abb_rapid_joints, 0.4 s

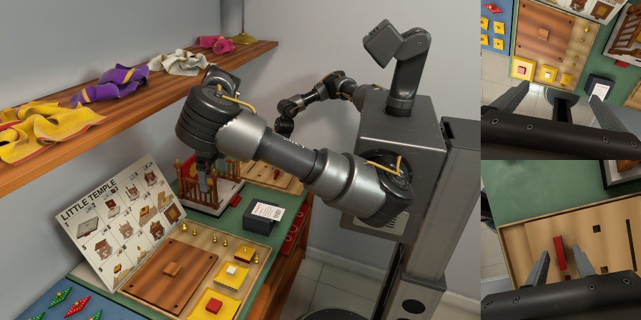R joints 81 64 -108 98 -56 5 37, 454 -411 68, 1 27 -96, 100 -6 0, 42. L joints 117 21 -101 102 -84 24 170, 506 149 354, 0 0 -100, 0 -100 0, 110. Torso joints 779. Base. Camera 135 860 884, 32 -80 -51, -93 -37 0
T_ROB_R: MoveAbsJ [81.1,63.6,-107.7,98.5,-55.6,5.3,37.0], vmax, fine, tool0;
T_ROB_R: g_MoveTo 42.0;
T_ROB_L: MoveAbsJ [116.8,20.6,-100.6,102.2,-83.9,24.2,170.5], vmax, fine, tool0;
T_ROB_L: g_MoveTo 110.0;
Set_torso [778.9];
Set_base [0.0,0.0,0.0];

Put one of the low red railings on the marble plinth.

T_ROB_R: MoveAbsJ [80.0,63.1,-107.8,97.9,-54.5,4.7,36.8], vmax, fine, tool0;
T_ROB_L: MoveAbsJ [116.7,20.6,-100.7,102.1,-83.9,24.2,170.4], vmax, fine, tool0;
